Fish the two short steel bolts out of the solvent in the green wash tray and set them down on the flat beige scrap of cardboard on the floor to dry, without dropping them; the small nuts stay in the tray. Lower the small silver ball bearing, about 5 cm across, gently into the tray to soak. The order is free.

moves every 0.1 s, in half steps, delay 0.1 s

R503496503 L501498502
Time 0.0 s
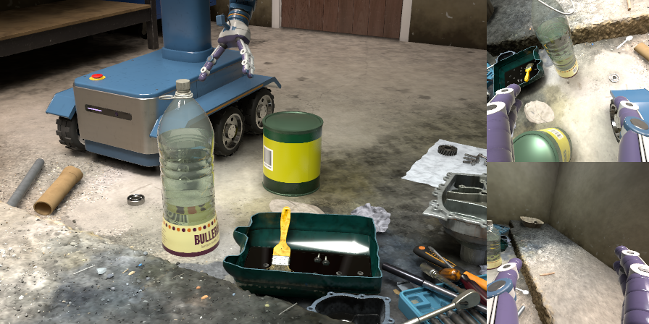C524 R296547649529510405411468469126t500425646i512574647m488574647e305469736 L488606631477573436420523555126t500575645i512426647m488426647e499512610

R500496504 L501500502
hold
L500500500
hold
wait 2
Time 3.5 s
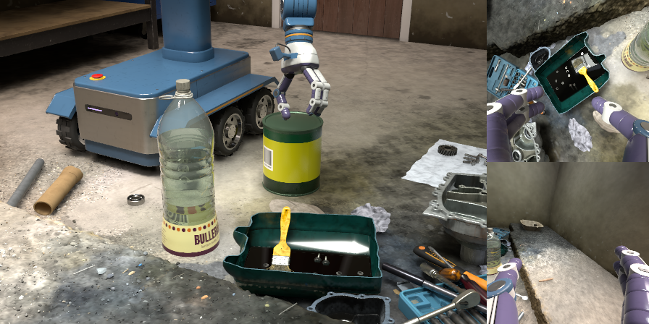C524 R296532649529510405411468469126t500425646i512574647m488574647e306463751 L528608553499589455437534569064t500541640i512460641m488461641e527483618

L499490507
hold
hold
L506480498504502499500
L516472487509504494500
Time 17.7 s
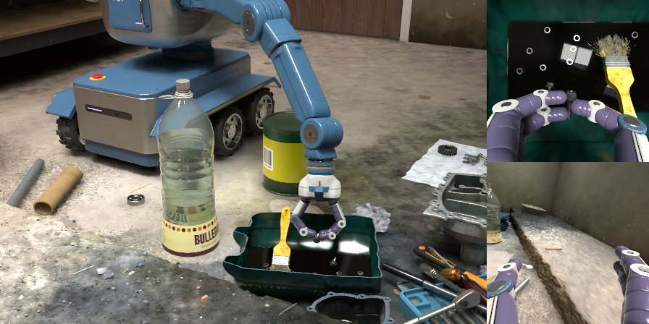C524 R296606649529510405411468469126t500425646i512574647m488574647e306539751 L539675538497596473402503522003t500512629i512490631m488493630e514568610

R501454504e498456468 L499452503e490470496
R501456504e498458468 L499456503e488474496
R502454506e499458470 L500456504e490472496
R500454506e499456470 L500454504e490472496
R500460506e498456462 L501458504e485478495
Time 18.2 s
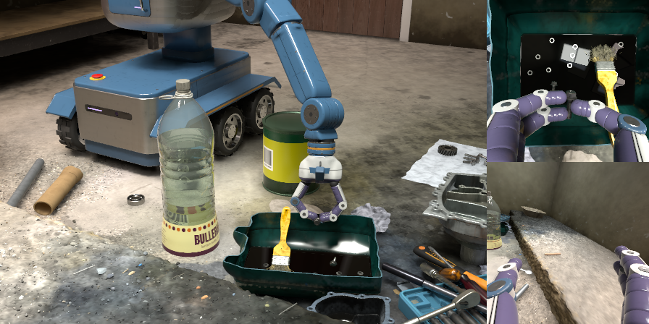C524 R296594649529510405411468469126t500425646i512574647m488574647e306528752 L539664538497596473402503521004t500512629i512490631m488493630e514556610

R501472504e497464454 L500472504e481494495
R501486504 Li500505498
hold
hold
hold
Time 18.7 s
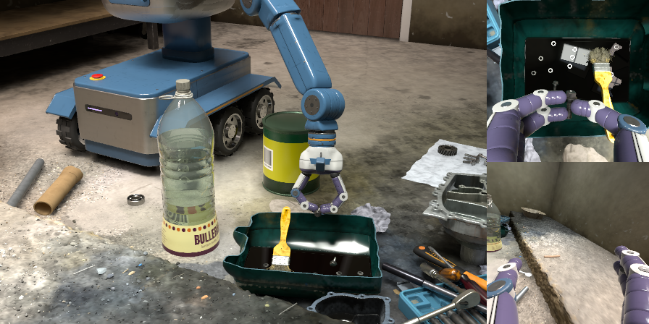C524 R296590650529510405410468469126t500425646i512574647m488574647e306521750 L539660538497596473402503521004t500512629i512490631m488493630e513551610

L499494503m500500501
L502496510500502500500
L506504536503508503500
L513510564506516504500m500502498
L518516583507522506500
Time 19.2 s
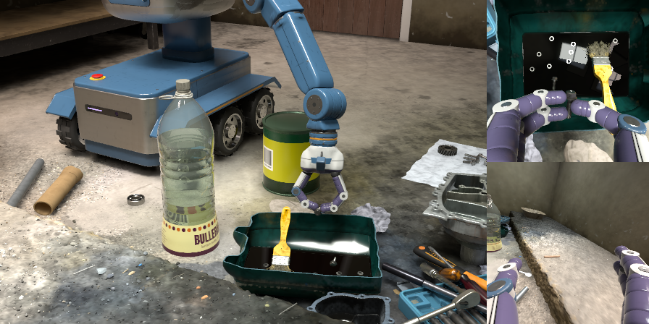C524 R296590649529510405411468469126t500425646i512574647m488574647e306521750 L540661544494597475404501527004t500512629i512490631m488493631e517549612

L517520597507524508500
L515526597507526508500
L511532597506526504500
L507538592506526498500i500505497m500501500
L503544594506526493500
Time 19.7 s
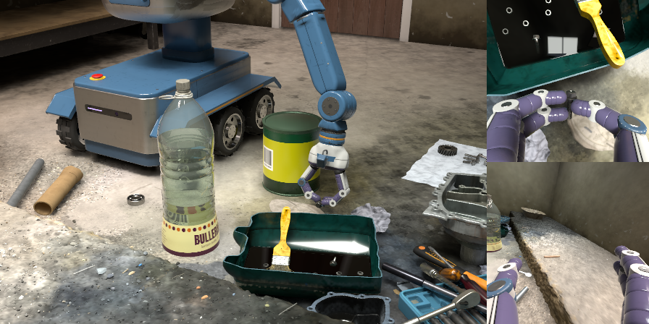C524 R296590649529510405411468469126t500425646i512574647m488574647e306521750 L544669567486597482412496547004t500513629i512490631m488494630e527547618

L500546591505526491500
L498544585504526490500
L498538570504528483500
L497532551504526483500
L497524525503514490500
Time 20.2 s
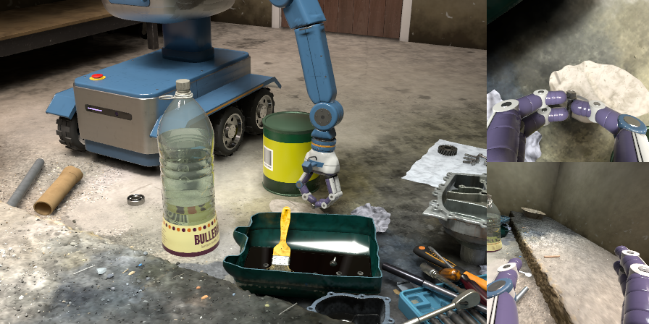C524 R296590649529510405411468469126t500425646i512574647m488574647e306521750 L545682588493599489426503567004t500513629i512490631m488494630e530549620

L500520511
L500518500
L499516496498498501500
L499514498
L500510500
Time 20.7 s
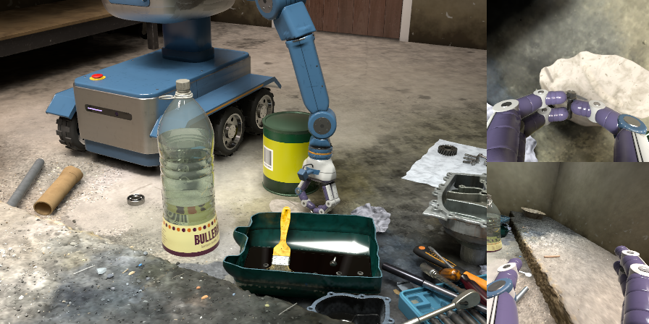C524 R296590649529510405411468469126t500425646i512574647m488574647e306521750 L545688589496599489428504569004t500513629i512490631m488494630e522555616

L499506503
L499504503
hold
Lm500500501
hold
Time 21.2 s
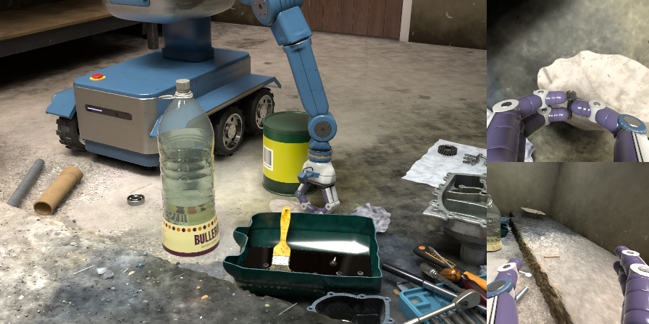C524 R296590649529510405411468469126t500425646i512574647m488574647e306521750 L545689590496599489428504569004t500513629i512490631m488494630e521557615

hold
Lt500498499i500504498
Lt500499500i500501500m500500499
Lt500502500i500498500m500498500
Lt500504500i500496500m500496500
Lt500507500i500493500m500491500
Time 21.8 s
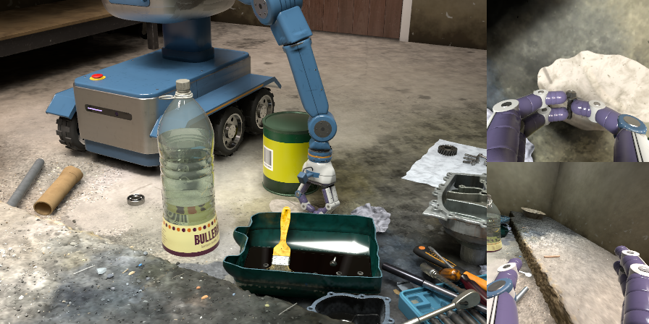C524 R296590649529510405411468469126t500425646i512574647m488574647e306521750 L545689589496599489428504569004t500513630i512490631m488493630e521557615

Li500492500m500490500
Lm500492500
hold
hold
hold
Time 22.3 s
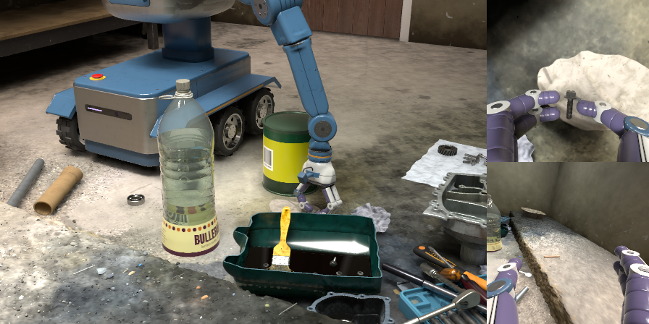C524 R296590649529510405411468469126t500425646i512574647m488574647e306521750 L545689589496599489428504569021t500520630i512481631m488482630e521557615

L501498502
L501492502
L501486502
L500482504500502500500
L500478504
L501476497499498503500
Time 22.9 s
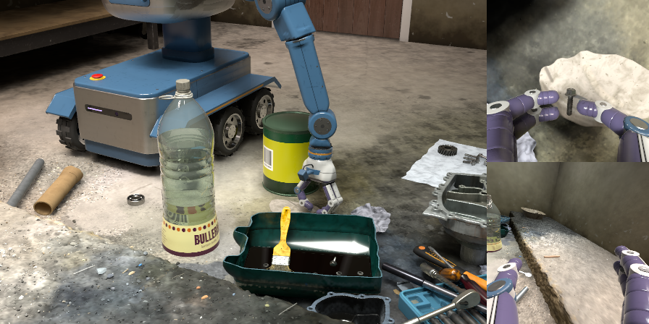C524 R296590649529510405411468469126t500425646i512574647m488574647e306521750 L545687590496599489429504570021t500520630i512481631m488482630e524554616

L503472486499492507500
L509462458496484512500
L513452430494478513500
L514448417494478511500
L512446411492478507500
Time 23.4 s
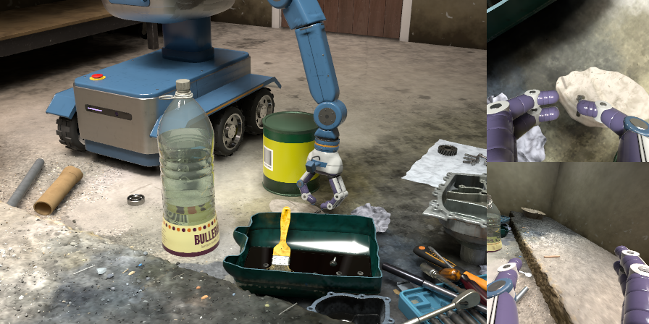C524 R296590649529510405411468469126t500425646i512574647m488574647e306521750 L546678581490598486422501562021t500520630i512481631m488482630e529549620

L509442410491478504500
L507444411492478501500
L505446410491478499500
L502448409490478497500
L498446410491478493500
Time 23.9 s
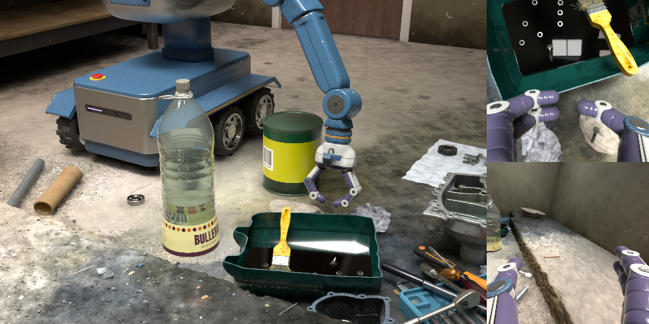C524 R296590649529510405411468469126t500425646i512574647m488574647e306521750 L548665556490597477411501545021t500520630i512481631m488482630e525548616

L496448415491478493500
L496452426489480494500
L498464447491484495500
L497476471
hold
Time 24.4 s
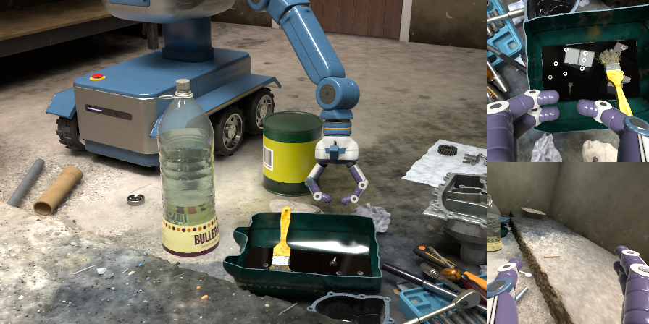C524 R296590649529510405411468469126t500425646i512574647m488574647e306521750 L548653535500595469404509527021t500520630i512481631m488482630e517550612

L500496504
hold
hold
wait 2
R500502504 L500500504
R500512504e499516466 L500512504e490530496
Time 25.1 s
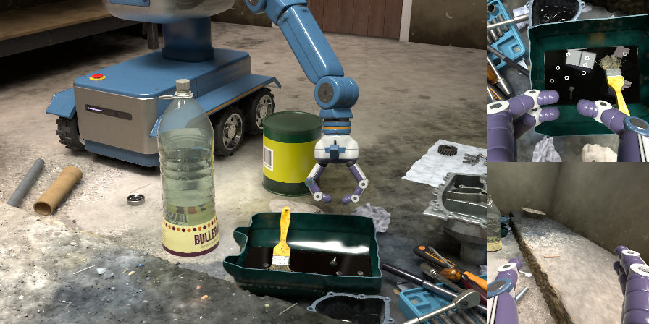C524 R296590649529510405411468469126t500425646i512574647m488574647e306521750 L547652533500595468404509526021t500520630i512481631m488482630e516550612

R501528504e499532470 L498528505e490544497
R501540504e498544468 L500540504e490558496
R501548504e498546458 L499548503e485570495
R501550504e499548460 L499550503e485572495
R501544504e499546466 L499544503e488564496
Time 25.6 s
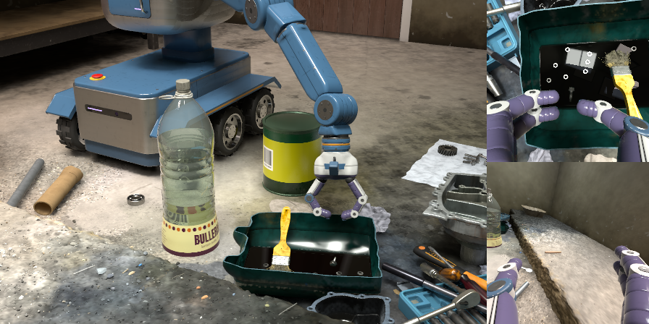C524 R296601649529510405411468469126t500425646i512574647m488574647e306529749 L548663533501595468404509526021t500520630i512481631m488482630e516560611

R500542504e498546468 L498542505e490560497
R500540504e500544472 L498540505e490556497
R501536504e500544472 L500536504e492554497
R501536504e500542472 L499536503e490556497
R501540504e499544470 L499540503e490558497
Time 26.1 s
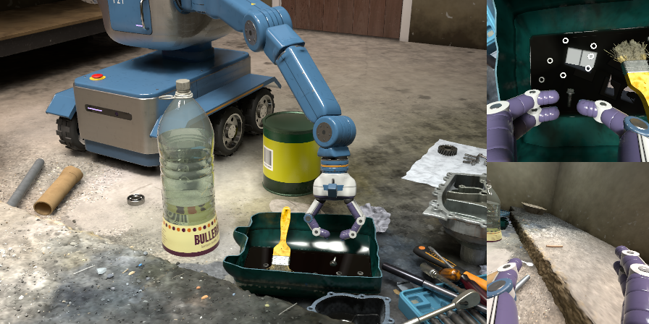C524 R296613649529510405411468469126t500425646i512574647m488574647e306541748 L548675533500595468404509526021t500520630i512481631m488482630e515573611

R501536504e499544477 L499536503e493550499
R501524504e501538487 L500522504e499534498
R501510504e500522483 L500508504
Re499508477
hold
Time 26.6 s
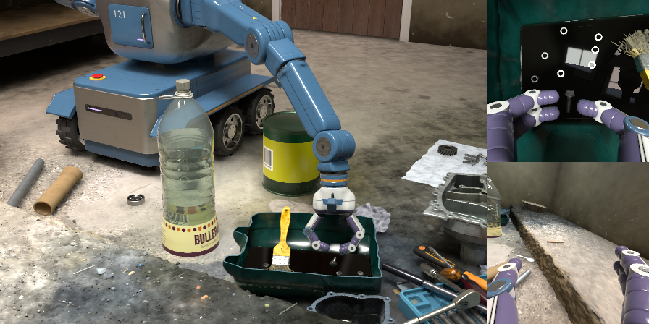C524 R296620649529510405411468469126t500425646i512574647m488574647e306551749 L548682533500595468404509526021t500520630i512481631m488482630e516581611

R500498504
hold
L499498503
L498510505497498499500
L498524505
L498526505
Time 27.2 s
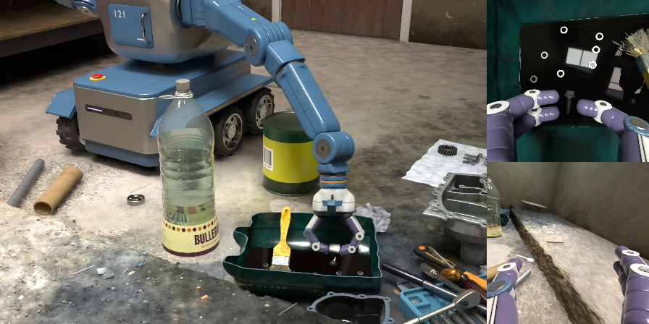C524 R296620650529510405411468469126t500425646i512574647m488574647e306551749 L548684533501595467404510525021t500520630i512481631m488482630e516582611

L498522505
L498516505
L498514505500498500500
hold
L498500505
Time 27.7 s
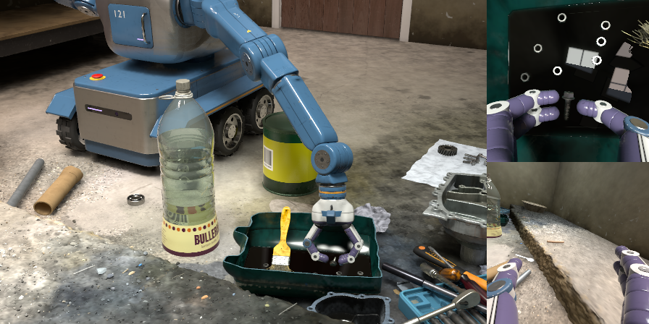C524 R296620650529510405411468469126t500425646i512574647m488574647e306551749 L548690534501595468404510525021t500520630i512481631m488482630e513590612

hold
hold
Lt500495500i500504500m500503500
Lt500493500i500506500m500505500
hold
Lt500496500i500506500m500505500
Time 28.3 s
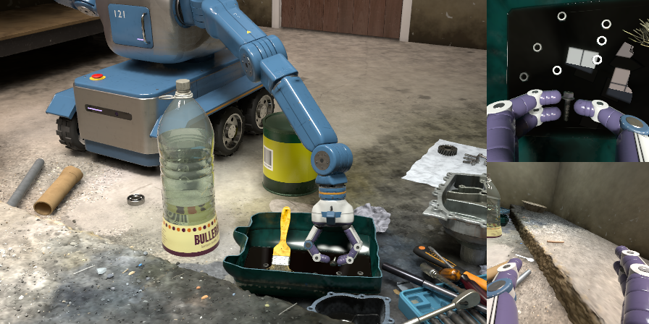C524 R296620650529510405411468469126t500425646i512574647m488574647e306551749 L547690534501595467404510525013t500515630i512485631m488485630e513591612

Lt500497500i500506500m500505500
Li500506500m500505500
Lt500497499i500501499m500505500
Lt500501499m500505500
Lt500499498i500503498m500500499
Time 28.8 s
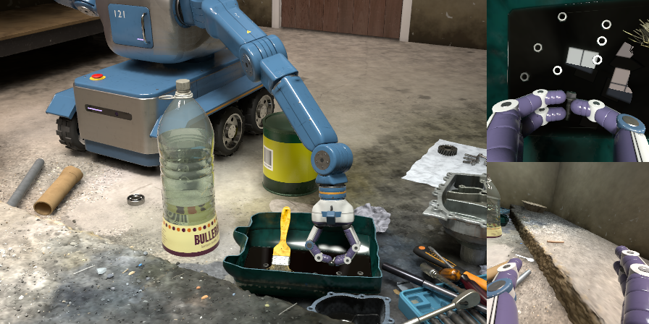C524 R296620650529510405411468469126t500425646i512574647m488574647e306551749 L548690534501595467404510525005t500512630i512489631m488491631e513591612

Lt500497498i500505498m500501499
Lt500497499i500504499m500499499
Lt500498499i500503499
Lm500500499
Lt500498499m500501500
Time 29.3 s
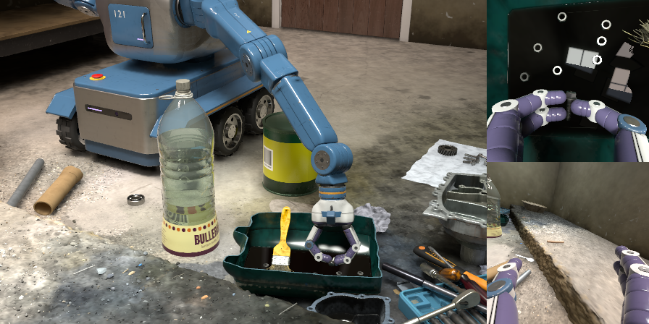C524 R296620650529510405411468469126t500425646i512574647m488574647e306551749 L548690534501595467404510525005t500512629i512490631m488491630e513591612

hold
Lm500501500
R501490504 L498492505t500497499
R501478504e500482472 L498478505i500504499m500501499e494496500
R501464504e498466468 L500462504m500502499e494484502
R500450504e500456472 L498450505t500497498e494466500
R500444504e500454483 L498442505e497450497
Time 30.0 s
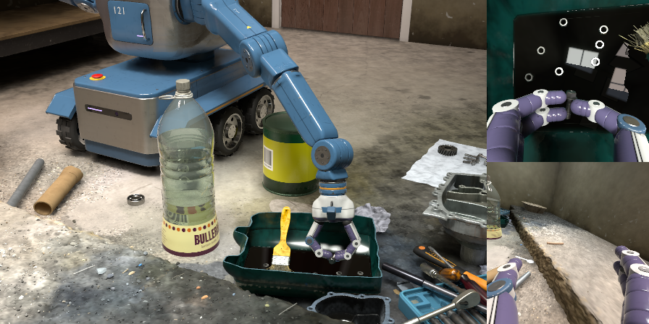C524 R296616649529510405411468469126t500425646i512574647m488574647e306547750 L548686534501595468404510525004t500512630i512490631m488492630e513587612

R501442504e499454481 L498440505e497452497
R501452504e500456472 L500450504e494468500
R500452504e499456470 L498452505e493470499
R500452504e499456470 L498452505e493470499
R501454504e498456468 L498454505e491474499
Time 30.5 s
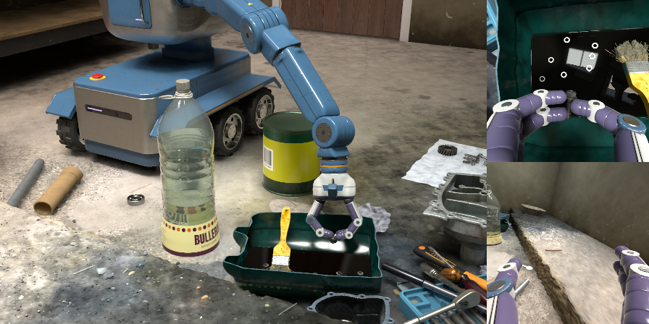C524 R296603649529510405411468469126t500425646i512574647m488574647e306535751 L548673534501595467404510525004t500512630i512490631m488492629e514572611

R502456506e498458468 L498456505e491476499
R502456506e498458468 L498454505e491476499
R500456504e498456464 L498456505e490480502
R500468504e497462456 L498468505e488496503
R501482504e498478458 L498482505e488508503
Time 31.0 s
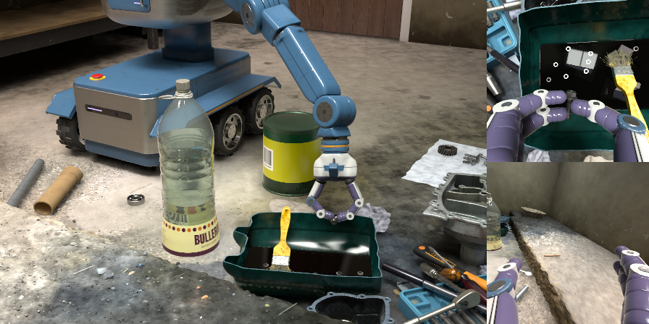C524 R296592649529510405411468469126t500425646i512574647m488574647e306524751 L548662534501595467404510525004t500512630i512490631m488492629e514561611

hold
hold
hold
hold
L496498521501510502500
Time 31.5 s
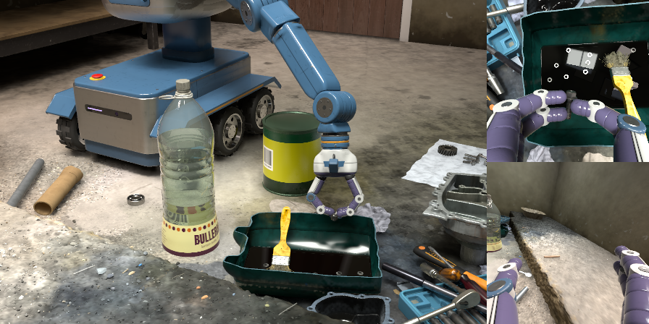C524 R296590649529510405411468469126t500425646i512574647m488574647e306521750 L547660534501595468404510525004t500512630i512490631m488492629e513560612

R500496506 L492500538504520505500
L490502551505528507500
L487506559504532509500
L486508566504534509500
L484508567503534507500
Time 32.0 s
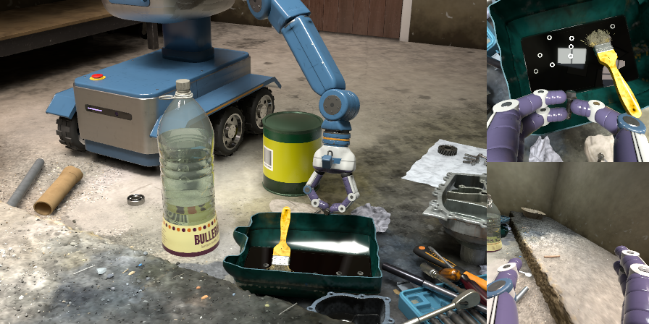C524 R296590650529510405411468469126t500425646i512574647m488574647e306521750 L545663546488595472412503548004t500512630i512490631m488492629e520552614

L482508568500536506500
L481510566499536507500
L481516566498536505500
L480520564497536503500
L477524565498536501500
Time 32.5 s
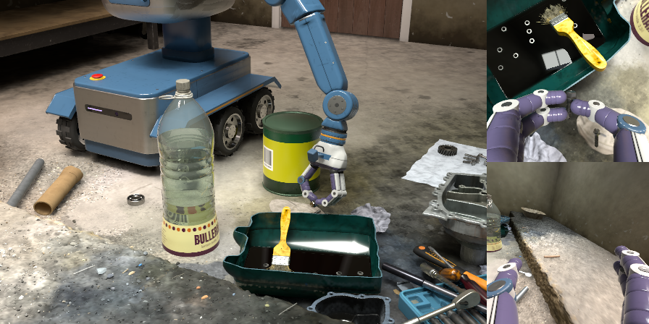C524 R296590650529510405411468469126t500425646i512574647m488574647e306521750 L540668564475594477433501574004t500512630i512490632m488492629e528548619

L474526564497536497500
L473528562496534495500
L473530562498534494500
L475530560498536494500
L474526558497536493500
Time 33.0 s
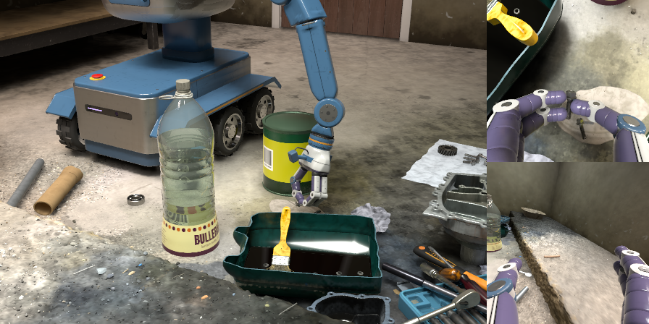C524 R296590650529510405411468469126t500425646i512574647m488574647e306521750 L534676579473595482457505590004t500512630i512490632m488492629e530548620

L475524555498536490500
L476522548498534490500
L482522535498532490500
L489520522497528488500
L497520510
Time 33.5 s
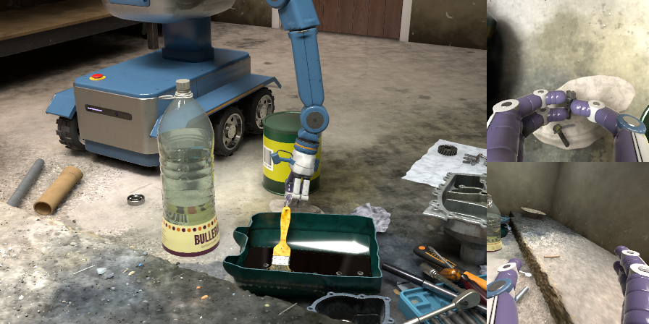C524 R296590650529510405411468469126t500425646i512574647m488574647e306521750 L528683591477596488488510599004t500512630i512490632m488492629e528549619

L501522502
L500520500
L498516501
L498510501
L498508501
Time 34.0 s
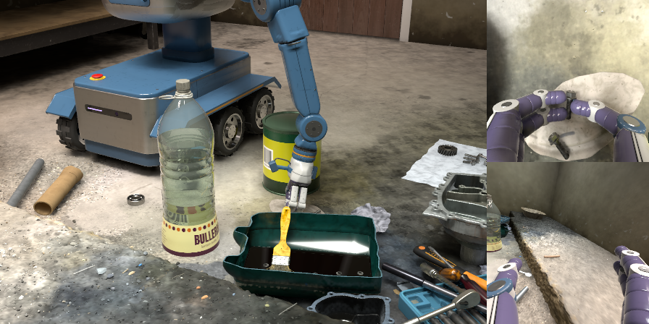C524 R296590650529510405411468469126t500425646i512574647m488574647e306521750 L528689592478597488492510599004t500512630i512490632m488492629e520555614

hold
L501500502
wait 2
Lt500498499i500503499
Lt500501500i500501500m500501500
Lt500502500i500498500m500498500
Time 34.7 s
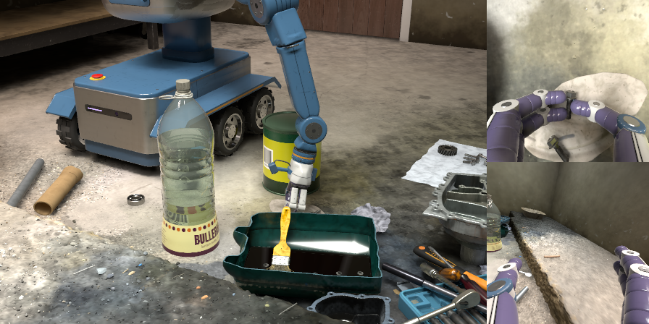C524 R296590650529510405411468469126t500425646i512574647m488574647e306521750 L528689591478597488492510599004t500512629i512490632m488492629e519557614

Lt500505500i500495500m500495500
Lt500507500i500490500m500489501
Li500491499
Li500495499
Li500499499
hold
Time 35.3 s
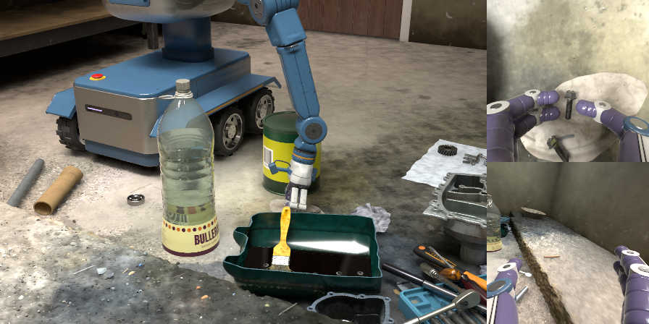C524 R296590650529510405411468469126t500425646i512574647m488574647e306521750 L528690592478597488492510599020t500519629i512481631m488482630e519557614

hold
L500490500
L500478500
L501466502
L501460504
L501454502501500502500
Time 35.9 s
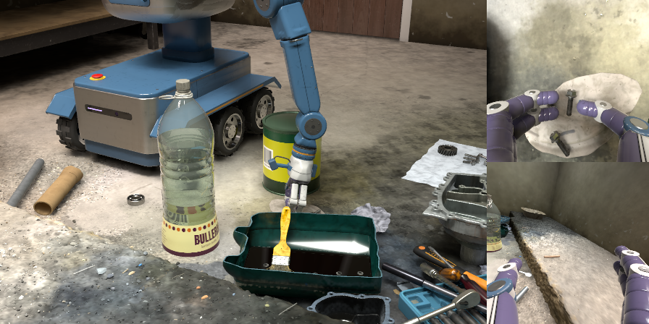C524 R296590650529510405411468469126t500425646i512574647m488574647e306521750 L528686591478597488492510599021t500520629i512481630m488482631e523552616

L501464502
L501480502
hold
hold
L501494502498500501500
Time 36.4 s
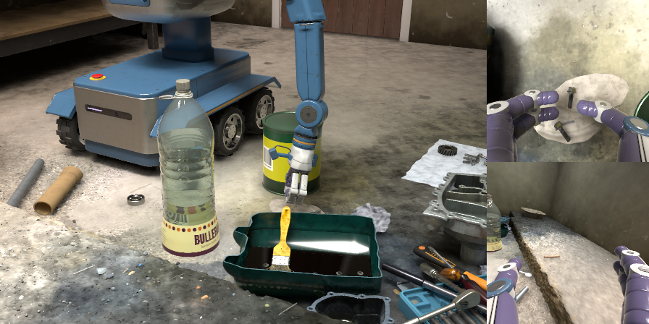C524 R296590650529510405411468469126t500425646i512574647m488574647e306521750 L528680592478597488492510599021t500520629i512481630m488482631e534546623

hold
Lt500500501i500500501m500499501
Lt500507507i500493507m500492507
Lt500523515i500475516m500475516
Lt500544516i500461516m500461516
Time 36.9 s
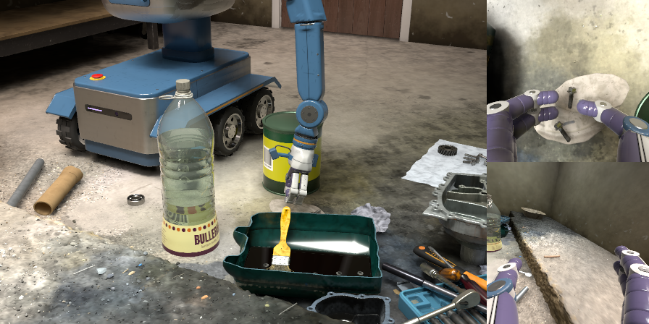C524 R296590650529510405411468469126t500425646i512574647m488574647e306521750 L528680592477597488492511599029t500523634i512477635m488477635e534546624

Lt500545509i500457509m500457509
Lt500532502
Lt500517498i500483499m500483499
Li500491498m500491498
Li500495499
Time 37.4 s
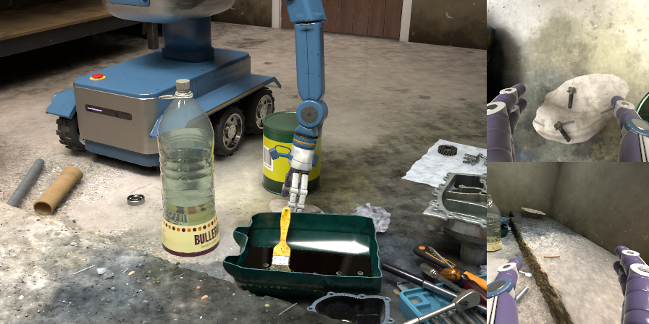C524 R296590650529510405411468469126t500425646i512574647m488574647e306521750 L528680592477597488492511599126t500574646i512429647m488429648e534546624

L493492503501502502500t500494499i500506499m500506499
L465488510503506512500t500488500i500511500m500511500
L438484518504508520500t500489500i500511500m500512500
L417484525503512525500t500490500i500511500m500511500
L411484530503514525500t500492500i500511500m500511500
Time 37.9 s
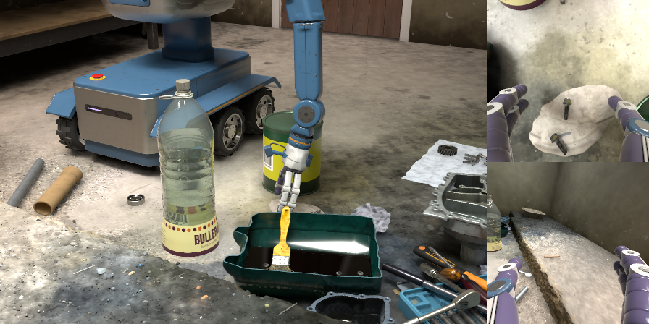C524 R296590650529510405411468469126t500425646i512574647m488574647e306521750 L521679593470595490495508600111t500565646i512437647m488437647e534546624

L407486536502516521500i500511500m500511500
L405486536501516519500t500495500i500511500m500511500
L407488536502516516500t500494500i500511500m500511500
L407488536502516514500t500493500i500511500m500511500
L408486533498514512500t500491500i500504500m500504500
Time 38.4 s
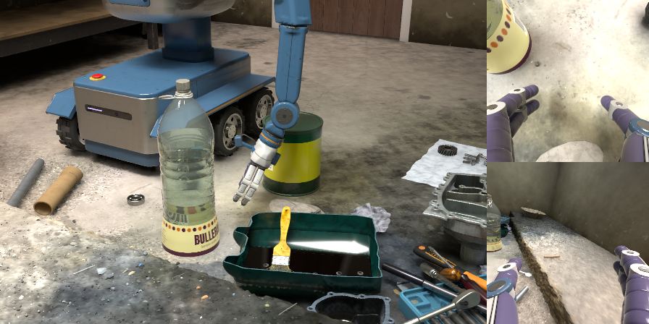C524 R296590650529510405411468469126t500425646i512574647m488574647e306521750 L495676603452588498507506600085t500555646i512453647m488453647e527545618

L406484529496514512500t500491500i500504500m500504500
L409484521496512510500t500491500
L412484512495510509500t500502500
L416484501494508507500t500499499i500506499m500506499
L421486495491506506500t500501500i500500499m500501500
